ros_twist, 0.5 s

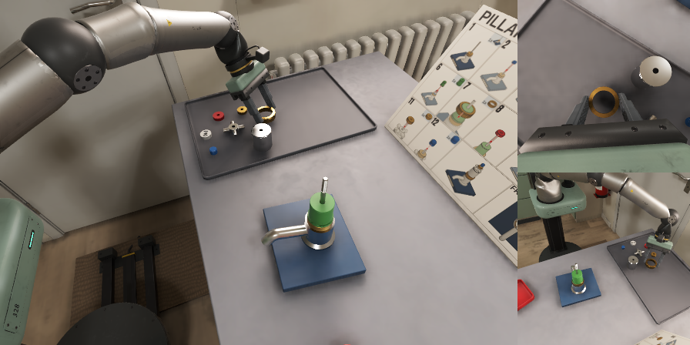R 695 316 35, 28 -34 -90, -77 -64 0, 54. Base. Camera 527 -292 530, 13 63 -76, 95 -31 -9

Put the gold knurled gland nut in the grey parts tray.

twist: {linear: {x: 0.000, y: 0.001, z: -0.026}, angular: {x: 0.00, y: 0.00, z: 0.00}}
gripper: {position: 0.044}
cmd_vel: {linear: {x: 0.000, y: 0.000}, angular: {z: 0.000}}
